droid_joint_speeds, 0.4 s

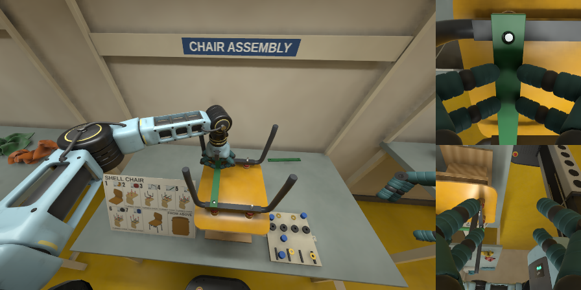R joints 113 106 -83 124 -50 109 23, 272 -343 1219, -7 45 -89, -99 -16 0, 55, tips 18 -36 131, 19 36 131, -19 36 131, -19 -36 131. L joints 87 19 -91 84 -93 88 -25, 494 35 1039, 0 0 -100, -1 -100 0, 13, tips 19 14 107, 19 -15 108, -19 -15 108, -19 15 107. Torso joints 799. Base. Camera 135 5 1503, 72 6 -70, 8 -100 0

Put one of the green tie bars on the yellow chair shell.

[0.00, 0.00, 0.00, 0.00, 0.00, 0.00, 0.00, 0.50, 0.000, 0.000, 0.000, 0.000, 0.000, 0.000, 0.000, 0.000, 0.000, 0.000, 0.000, 0.000, -0.05, 0.00, -0.03, -0.01, -0.04, -0.05, -0.01, 1.00, 0.000, 0.000, 0.000, 0.000, 0.003, -0.004, 0.000, 0.000, -0.004, 0.000, 0.000, 0.002, 0.000, 0.000, 0.000, 0.000]
